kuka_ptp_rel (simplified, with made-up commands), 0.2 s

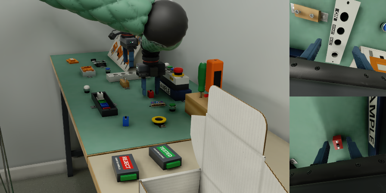R joints 64 48 -89 102 -112 76 -10, 723 -243 25, 0 0 -100, 92 -40 0, 44. L joints 86 23 -111 88 86 -67 46, 813 19 85, 0 1 -100, 35 94 1, 80. Torso joints 845. Base. Camera -188 -1269 498, 61 71 -34, 76 -65 0

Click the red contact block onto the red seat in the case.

R: PTP_REL {A1 -0.01, A2 -0.04, A3 0.03, A4 -0.08, A5 0.10, A6 0.00, A7 -0.08}
R: GRIP(3.7)
